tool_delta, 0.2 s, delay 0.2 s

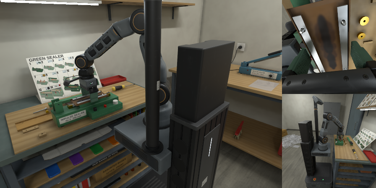R -280 364 838, 0 100 0, -64 0 77, 94. Base. Camera 467, -1 39 92, 100 2 0

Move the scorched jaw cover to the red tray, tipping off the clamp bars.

R500500500500500500476 B500500500
